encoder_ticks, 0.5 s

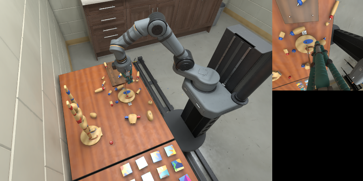R joints 55 -33 32 99 -22 70 11, 448 -259 111, -19 4 -98, -76 -63 13, 13. Torso joints 688. Base. Camera 668 411 920, -23 -56 -79, -93 37 0
2672,1672,2417,3175,1800,2847,2175,13,688,0,0,2048

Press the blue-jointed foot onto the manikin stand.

2755,1634,2513,3148,2050,2707,2132,1,691,0,0,2048
